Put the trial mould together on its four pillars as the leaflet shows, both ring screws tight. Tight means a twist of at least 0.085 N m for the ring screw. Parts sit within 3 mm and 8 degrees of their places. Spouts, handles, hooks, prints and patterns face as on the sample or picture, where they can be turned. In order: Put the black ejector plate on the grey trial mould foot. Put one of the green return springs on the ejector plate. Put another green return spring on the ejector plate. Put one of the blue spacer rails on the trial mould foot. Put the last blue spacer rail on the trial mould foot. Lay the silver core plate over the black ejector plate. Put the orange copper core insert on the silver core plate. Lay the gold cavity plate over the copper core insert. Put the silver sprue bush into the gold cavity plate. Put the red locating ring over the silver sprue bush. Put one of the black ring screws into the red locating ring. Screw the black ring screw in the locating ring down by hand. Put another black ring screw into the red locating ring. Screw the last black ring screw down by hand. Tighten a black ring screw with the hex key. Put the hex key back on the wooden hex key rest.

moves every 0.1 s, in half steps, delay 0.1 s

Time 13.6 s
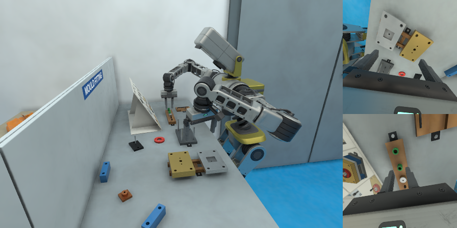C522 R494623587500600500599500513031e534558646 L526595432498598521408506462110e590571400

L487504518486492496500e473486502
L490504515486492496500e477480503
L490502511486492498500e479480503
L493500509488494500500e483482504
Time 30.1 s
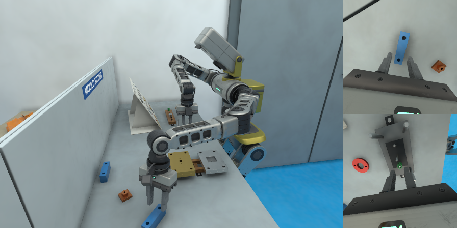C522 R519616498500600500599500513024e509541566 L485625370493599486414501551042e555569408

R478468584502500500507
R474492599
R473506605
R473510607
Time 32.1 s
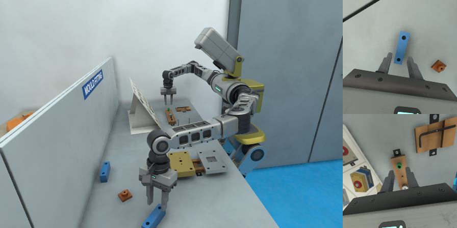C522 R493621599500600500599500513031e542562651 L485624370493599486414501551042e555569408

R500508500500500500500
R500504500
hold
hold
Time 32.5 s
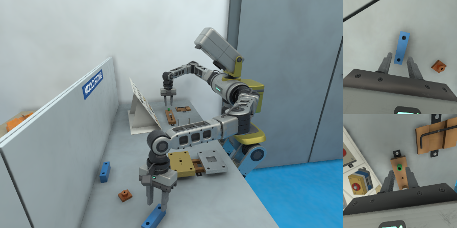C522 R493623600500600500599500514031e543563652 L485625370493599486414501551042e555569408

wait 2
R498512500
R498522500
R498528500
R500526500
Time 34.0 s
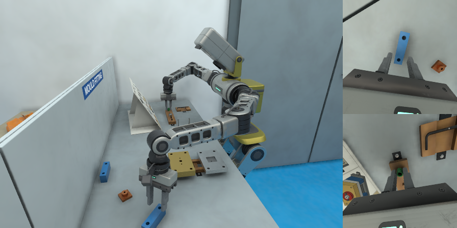C522 R492631600500600500599500513016e541564651 L485625370493599486414501551042e555569408

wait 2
R500484500
R501464496
R502450474
R505446448
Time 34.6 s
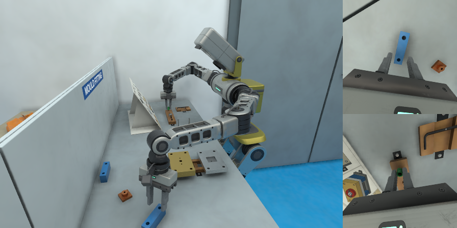C522 R492628599500600500599500513016e542564651 L485625370493599486414501551042e555569408

R507458424
R509470406
R510476398
R512476399
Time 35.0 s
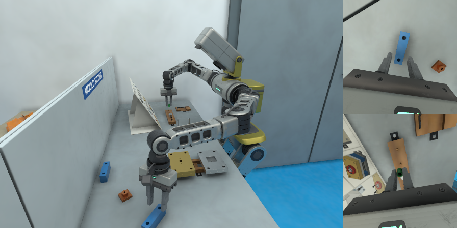C522 R494618584499600501599500513016e532557644 L485625370493599486414501551042e555569408

R510478400
R510478400
R510476400e453462419
R510476398
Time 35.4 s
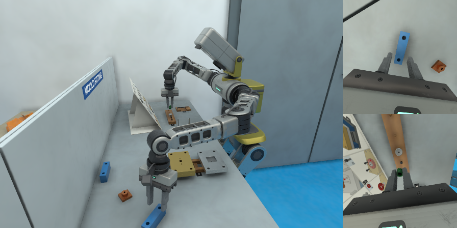C522 R496613562500600501599500513016e519549630 L485625370493599486414501551042e555569408

R510476398
R512478401
R520476404
R529476405e486474413
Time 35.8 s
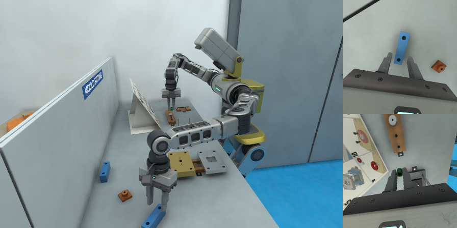C522 R498608540500600501599500513016e511542610 L485625370493599486414501551042e555569408

R546478414e495470419
R559484423
R563508436
R560538448
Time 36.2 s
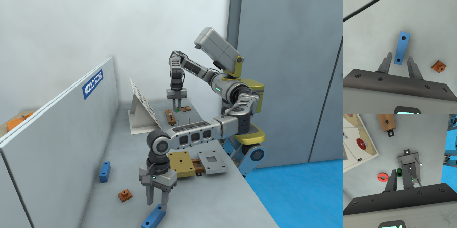C522 R508603521499600501599500513016e509537592 L485625370493599486414501551042e555569408

R539564469
R516576490
R502560500
R500536500
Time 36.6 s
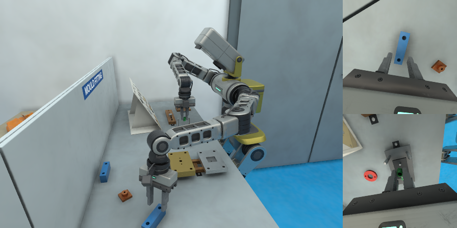C522 R517615514500600501599500513016e507540582 L485625370493599486414501551042e555569408

R498518500
R498510500
hold
hold
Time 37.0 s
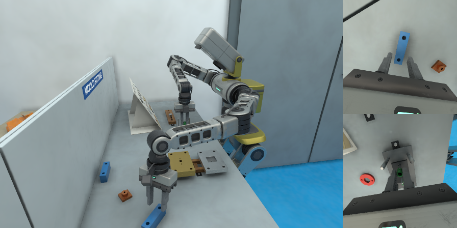C522 R517621514500600500599500513016e505543581 L485625370493599486414501551042e555569408

R500500500
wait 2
R500506500500502500500 L498514500
R502512500 L498526498502500502500
R502514500 L498532498
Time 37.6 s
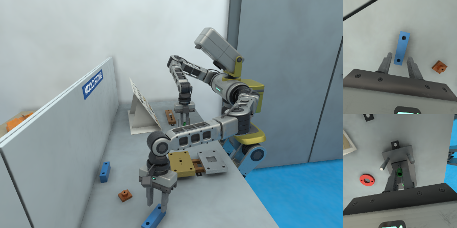C522 R517622514500600500599500513016e505543581 L485627370492599486414500551042e555569408

R500514500 L500530498
R500518500 L500526502
R500520500 L500522502
R500522500e499504492 L500514500
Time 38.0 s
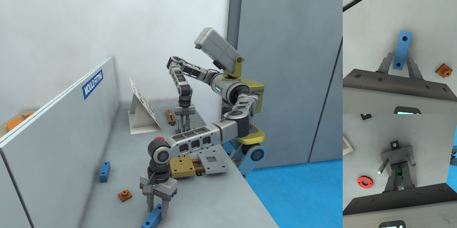C522 R517626514500600500599500512016e505544580 L485633370492599487414500551042e555572408

R500520500 L500506500500500500460
R500516500 L500502500500500500460
R500512500 L500500500500500500466
hold
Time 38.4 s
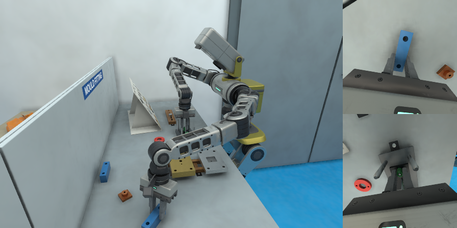C522 R517630514500600500599500513016e504546579 L485634370492599487414499551025e555573408

hold
hold
hold
R500500500
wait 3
R500500500500500500510
R500500500500500500508
hold
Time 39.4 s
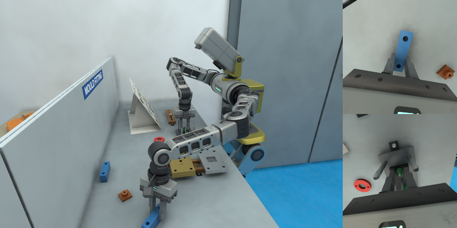C522 R517630514500600500599500513026e504546578 L485634370492599487414499551025e555573408

hold
R500494500 L500494502
R500476500 L501476504500504500500
R502452500 L508460517500510500500
R502428502 L517454549500516500500
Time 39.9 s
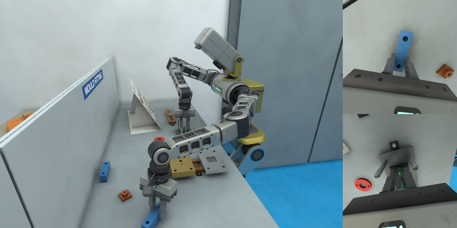C522 R517628514500600500599500513024e505545579 L485632371492599487414500552025e555572408

R498420514 L525460578500522500500
R488436541 L529468595500526500500
R478466570 L532476603500526500500
R471496589 L532478605500526500500
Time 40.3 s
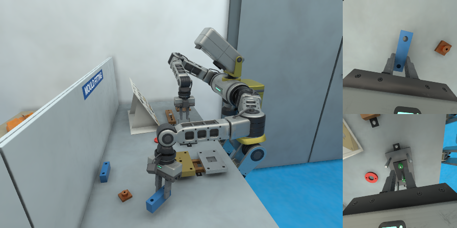C522 R516612517499600500599501513024e507539587 L490624385490599488423500564025e567569403

R470516599500500500515e514512599 L532476605502526500500
R470524601e520518600 L534476606502528500500
R470524601e525526598 L534478604500528500500
R469524603e531530595 L532478603500526500500
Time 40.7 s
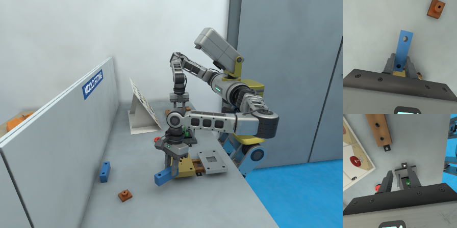C522 R509614538500600500599501513039e510541608 L497619408487599490438499578025e575569401

R470522601e540530592 L532478605500526498500
R470522601e546534587 L534478606502526498500
R470522599e549536580 L534476606502526500500
R473520593e551536570 L531476607500528500500
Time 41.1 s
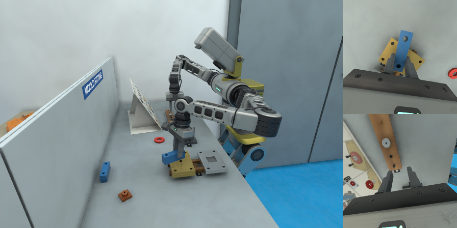C522 R503619560500600500599500513039e519548629 L504615430486599493454500589025e576568401

R477516580e545530553 L532478605500528500500
R482512554 L534478606500526498500
R490506529 L534478606500526498500e447470519
R496504516 L532478605502524500500e442464526
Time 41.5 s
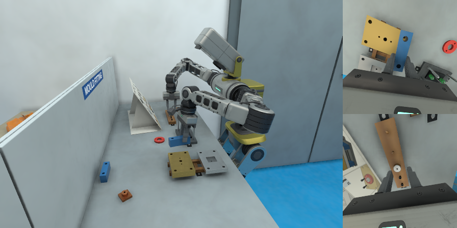C522 R498623577500600500599500513039e528555641 L512610453485599495473500596025e569565403

R497502508 L532478603502520500500e437464532
L534478604e427460544
R500500502 L532480601e422458554
L529490595e425462560
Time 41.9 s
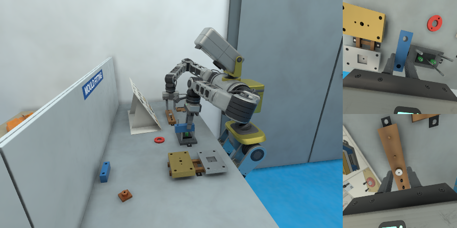C522 R497623579500600500599500513039e530556642 L519605475484599498486500599025e555556410

R500500500 L524504576e440472554
L514516542
L504520515
L500516502
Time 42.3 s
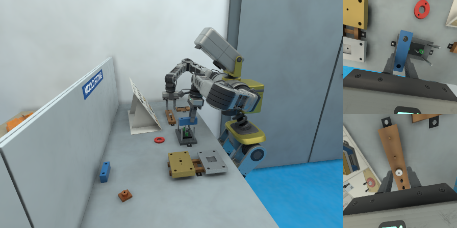C522 R497623579500600500599500513039e530556642 L524606491484599498486500599025e542551421

L500508500
hold
L500500500
hold
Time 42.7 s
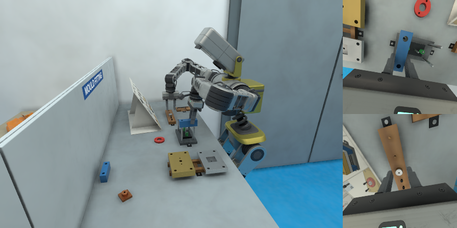C522 R497623579500600500599500513039e530556642 L524608491484599498486500599025e541552421

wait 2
L498506502500502500500
L498514502
L500516502
L500514502500500500500
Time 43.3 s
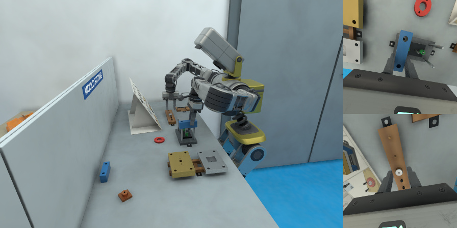C522 R497623579500600500599500513039e530556642 L524610492485599498487500599025e541553421

L500520500
L500528500
L500536500
L500542500
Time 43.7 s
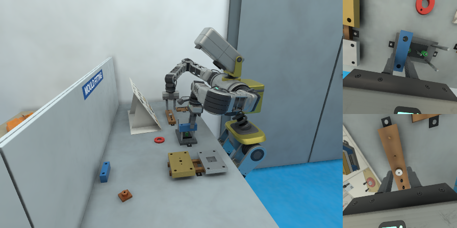C522 R497623579499600500599500513039e530556642 L524616492485599498487500599025e540555421

L502546500
L502546500
L500540500e494516503
L500532500
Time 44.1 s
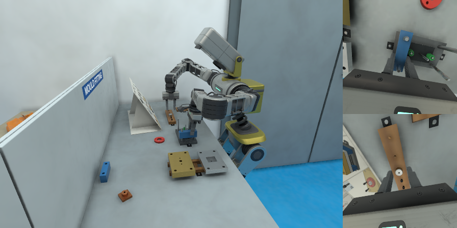C522 R497623579500600500599500513039e530556642 L524626492485599498487500599025e538561421

L500520500
L500512500
hold
hold
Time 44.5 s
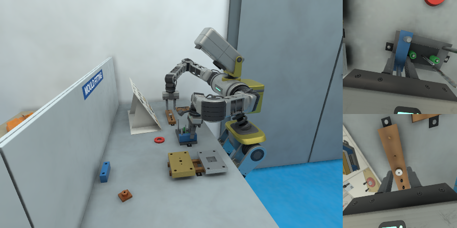C522 R497623579499600500599501513039e530556642 L524630492485599498487500599026e537563422

hold
L500502500500500500510
L500500500500500500506
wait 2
L500496500
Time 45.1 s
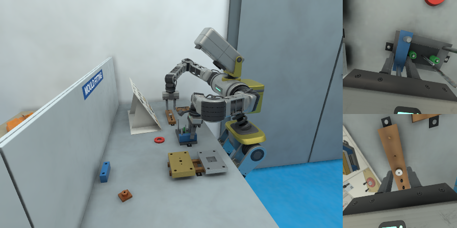C522 R497623579500600500599500513039e530556642 L524630492485599498487500599031e537563422

L500482500
L500462500
L500440500
L498426500
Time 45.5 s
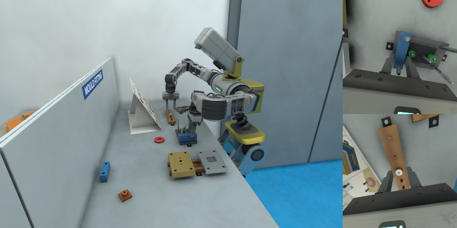C522 R497623579500600500599500513039e530556642 L524626492485599498487500599031e538561422

L498434500500492502500
L495452495499482504500
L483468490499476506500
L474480482499472508540e510482497
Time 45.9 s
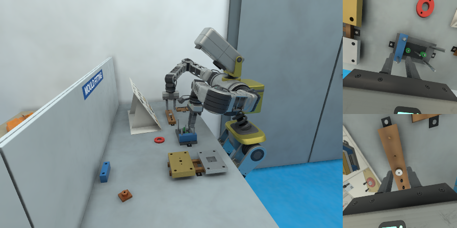C522 R497623579499600500599500513039e530556642 L523612492483599497481499598031e540554421

L469492479501470508540
L467500477501470508540
L465504475501470508540
L465506477501470508537
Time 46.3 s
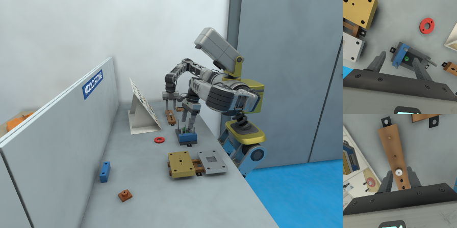C522 R497623579499600500599500513039e530556642 L517610487478597493460497592073e542552420

L467506477503470508500
L467506477503470508500
L467506477503472506500
L465504477503472506500
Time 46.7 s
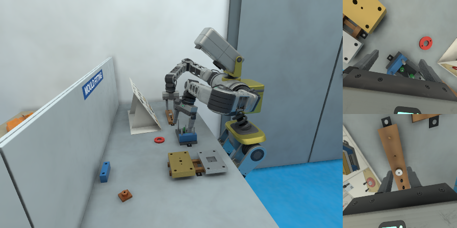C522 R497623579499600500599500513039e530556642 L509611482475596490440493580110e543554419

L465504477503470508500
L467506477505470509500
L467506477505472509500
L467504477505472509500e505500497
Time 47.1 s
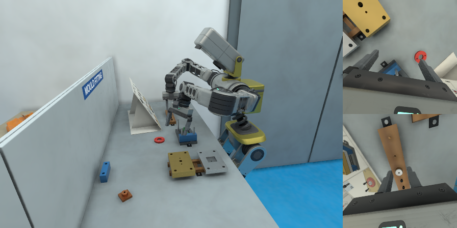C522 R497623579499600500599500513039e530556642 L502612477472595486425487565110e544556418

L467504477505470509500
L467504477505470509500
L467506477507472509500
L465504477507472509500
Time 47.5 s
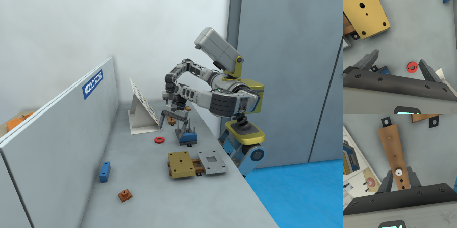C522 R497623579500600500599500513039e530556642 L495613472470594483413480546110e544557417

L467504477507472509500
L467506479507472509500
L467506477507472509500
L467504477509472509500
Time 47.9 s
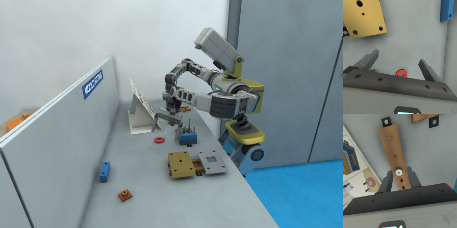C522 R497623579499600500599501513039e530556642 L487614467467593482407472525110e544559417

L467504479509472509500
L467504479509472509500
L467506479509472509500
L467506477511472508500
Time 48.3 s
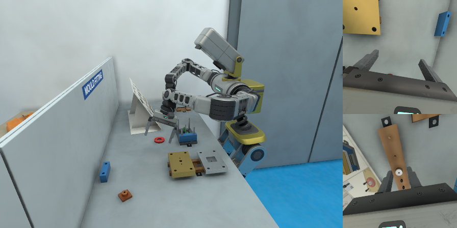C522 R497623579499600500599500513039e530556642 L480615462465592480406465503110e544561416

L467504477511472508500
L467504477511472510500
L467506479511474510500
L467506479511474510500e495502503
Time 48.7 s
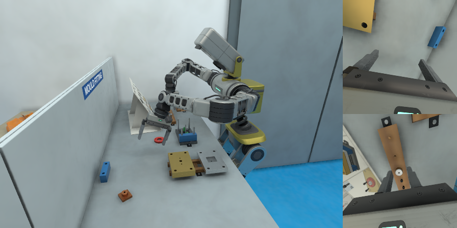C522 R497623579499600500599500513039e530556642 L473617457464591480411460480110e543563417

L467504479511474510500
L467504477513474510500
L467504477513474510500
L467506477513472510500
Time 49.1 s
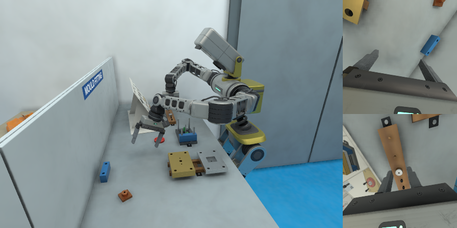C522 R497623579500600500599500513039e530556642 L465618453461590481420457459110e542564417

L467506479513474510500
L467504479513474510500
L467504479515474508500
L466506481515476510500
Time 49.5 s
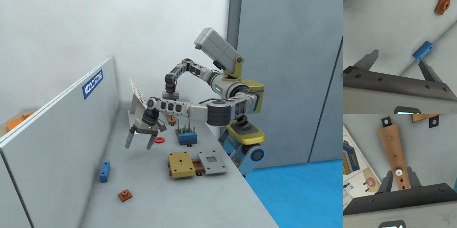C522 R497623579499600500599501513039e530556642 L458619448459589481433457439110e541566418

L467506479515476510500
L467506479515474510500
L467504479515474510500
L467504479515476510500
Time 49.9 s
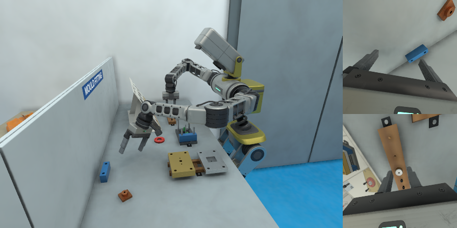C522 R497623579499600500599501513039e530556642 L450620443456588484450461423110e539568419

L467504479517476508500
L467504479517476508500
L467506479517478510500
L467506479517478510500
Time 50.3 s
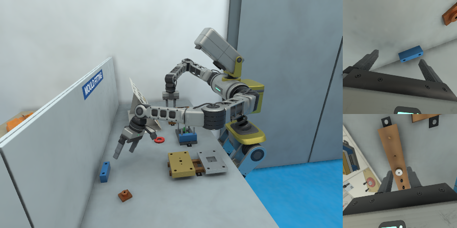C522 R497623579499600500599501513039e530556642 L443621439453587486468468411110e537571421

L465504479517476510500
L465504479517476510500
L467504479517478510500
L467504479519478511500
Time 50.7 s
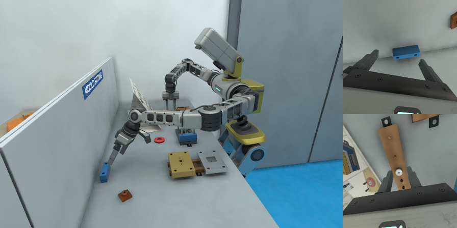C522 R497623579499600500599500513039e530556642 L435622434449585489486479403110e534573424

L467504479519478511500
L467504479519478511500
L470504482517482508500
L474502484513484508500
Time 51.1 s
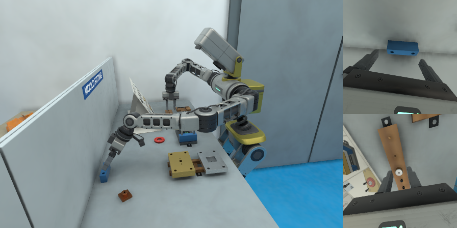C522 R497623579499600500599501513039e530556642 L428623429444582492504492400110e531576427

L485502492507490505500
L494502497504496503500
L498500500
hold
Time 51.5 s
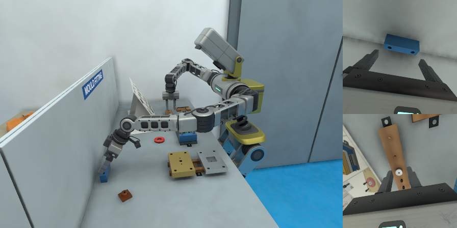C522 R497623579499600500599500513039e530556642 L425624427442581493512500401110e529577430

hold
L498512500499498506500
L496524497499496510500
L498530498
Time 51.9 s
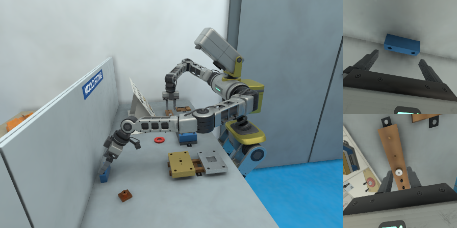C522 R497623579499600500599500513039e530556642 L424626427439579492513500401110e529578430

L500530498500500502500
L500528500
L500522500
L500514500
